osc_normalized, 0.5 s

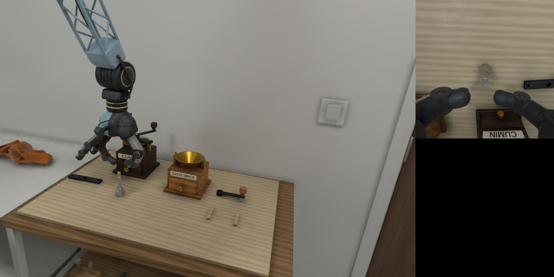R 665 155 122, 0 0 -100, -30 95 0, 31, tips 0 -32 157, 30 124 157, 0 22 160, -30 121 160. Camera 142 -557 550, 76 55 -36, 61 -79 6

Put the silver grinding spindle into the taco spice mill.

[-0.011, 0.003, -0.203, 0.002, 0.002, -0.604, 0.69, 0.000, 0.012, 0.000, 0.000, 0.004, 0.002, 0.000, -0.007, 0.000, 0.000, 0.000, 0.000]
